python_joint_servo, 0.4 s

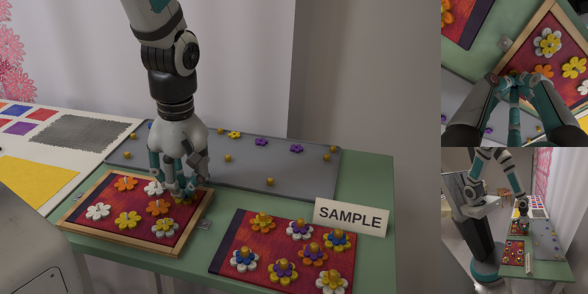R joints -11 29 127 0 23 -86, 457 76 43, 0 0 -100, -10 99 0, 12, tips 0 -13 146, 14 -5 147, 9 12 146, -9 12 146, -14 -5 147. Torso joints 696. Base. Camera 65 -366 491, 63 56 -53, 65 -76 -3
arm.servo_j([-0.186, 0.512, 2.223, 0.008, 0.404, -1.497])
arm.gripper.move(0.012)
arm.move_thumb(0.000, -0.013, 0.146)
arm.move_index(0.014, -0.005, 0.147)
arm.move_middle(0.009, 0.012, 0.146)
arm.move_ring(-0.009, 0.012, 0.146)
arm.move_little(-0.014, -0.005, 0.147)
torso.move(0.696)
base.move(0.000, 0.000, 0.000)

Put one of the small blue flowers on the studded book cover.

arm.gripper.move(0.020)
arm.move_thumb(0.000, -0.018, 0.147)
arm.move_index(0.018, -0.006, 0.147)
arm.move_middle(0.011, 0.015, 0.147)
arm.move_ring(-0.011, 0.015, 0.146)
arm.move_little(-0.017, -0.006, 0.147)
